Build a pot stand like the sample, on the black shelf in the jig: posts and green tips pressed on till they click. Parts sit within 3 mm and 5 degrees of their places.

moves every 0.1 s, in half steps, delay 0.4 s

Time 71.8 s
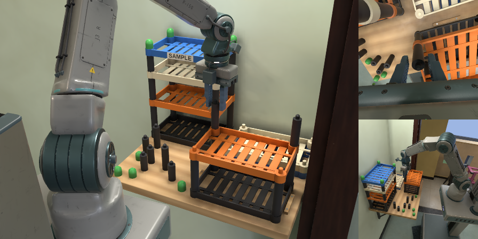C528 R526622500501600499580499439035e465524462

R425528539516486488500e447454425
R420544544520484487500
R422556544522484487500
R426560545522484487500
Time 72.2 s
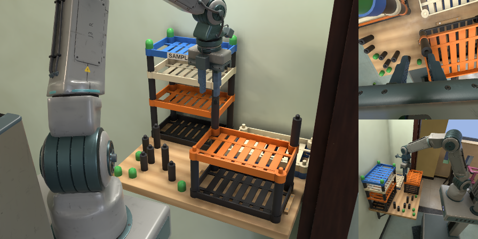C528 R520613502503600503581499442035e461519456

R428566545522482487500
R432568546524482490500
R443564541522484491500
R454558535519488493500
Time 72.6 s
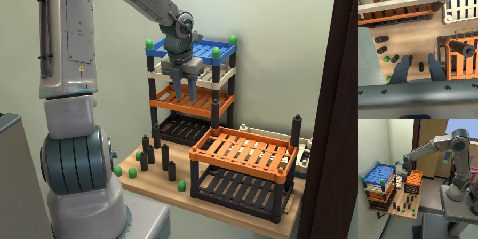C528 R503621510510598518587500451035e453516452

R458558534517488493500
R462562534515488492500
R466560535513490496500
R475548532508494499500
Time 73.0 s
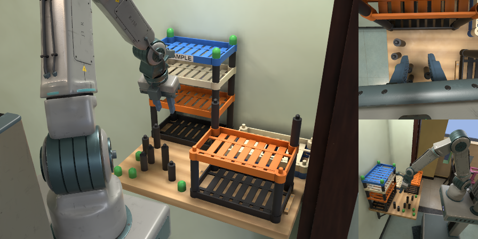C528 R488635519514593535593500462035e453518454

R488534524
R496520514
hold
hold
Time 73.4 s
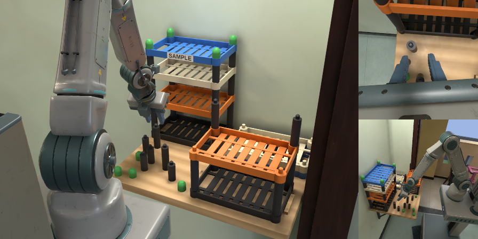C528 R480647525516587546595499470035e465523461

hold
hold
hold
R499502504
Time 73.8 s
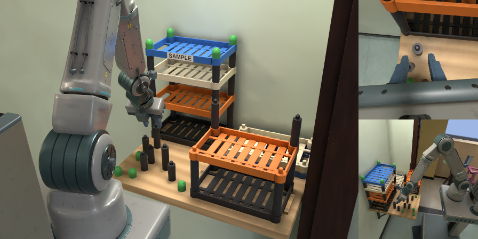C528 R478652528515587548596499471035e469526464

R497504504
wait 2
R501504506
R504514513
R507528521
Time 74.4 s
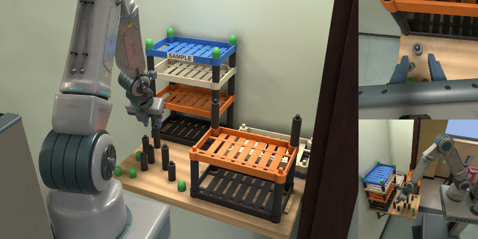C528 R478652528515587548596500471035e469526464

R509544530
R509552534
R509548530502500500500
R506536523
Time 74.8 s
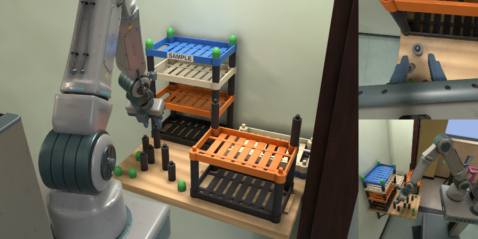C528 R478654529515587547596500471035e469527465

R504522513
R501510508
hold
hold
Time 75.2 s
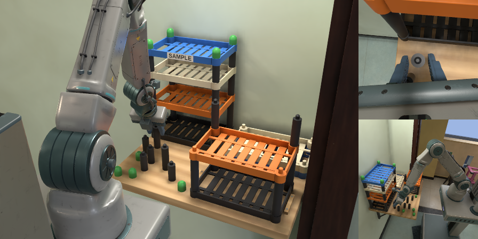C528 R480664535515586548596500471035e474537474

R501504504500502500465
hold
hold
hold
R500500502
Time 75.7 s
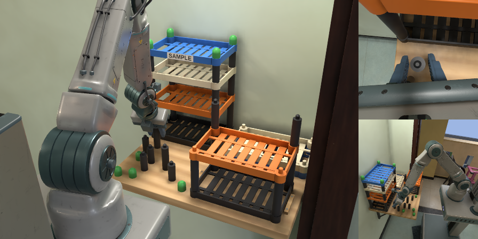C528 R480665535515586548596500471035e475538475

R500486502
R500468502
R500444498498496502500
R502422490498490502500
R504408474496482501500
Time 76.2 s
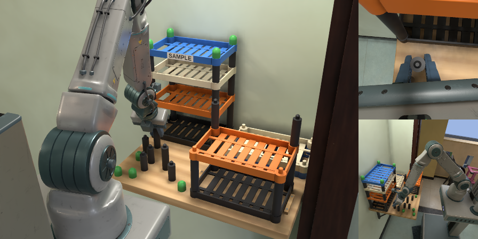C528 R480665535515586548595500470022e474538475

R507406459496476501500
R511410445494472501500
R515418432492470501500
R521430422494470501500
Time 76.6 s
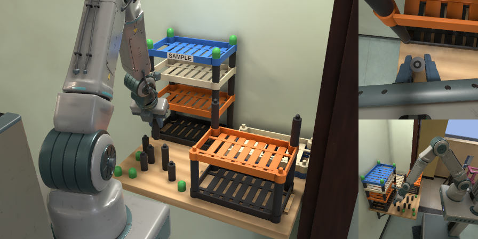C528 R480650533512587548597500475022e469525463

R525440417496470501500e495440351
R530450414498470502500e478450359
R530458414502470500500
R539466411504470501500
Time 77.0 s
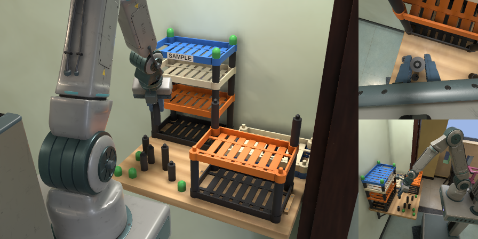C528 R483631520503589546600500495022e473513442

R545472408506470503500
R551480409506472503500
R555488412506474503500
R560498418504480501500
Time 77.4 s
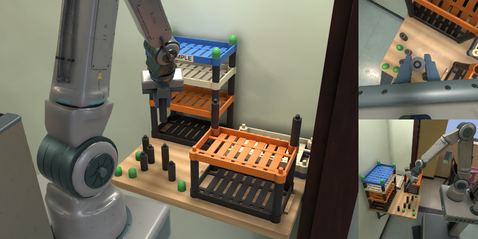C528 R489622503494589545599500514022e474508427

R558508426500490500500
R547516447498496500500
R531522469
R518518489
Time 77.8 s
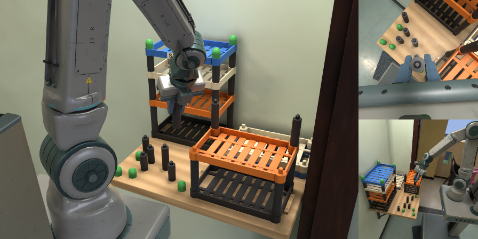C528 R499617483483587547594500534022e471505415

hold
hold
hold
hold
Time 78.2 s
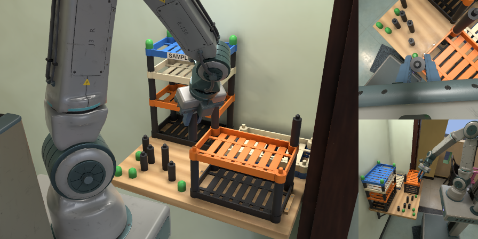C528 R508619470481586547592500539022e475506414

hold
R504502501
hold
R504502501
R504502501
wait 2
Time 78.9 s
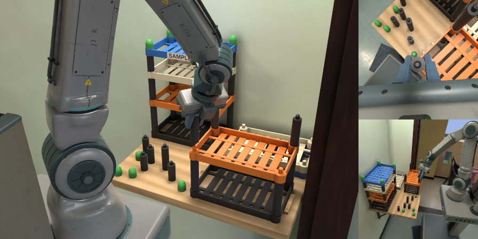C528 R509620470481587546592500538022e476506414

R502510502
R499520504
R501526504
R503526505
R504524503
R502526502
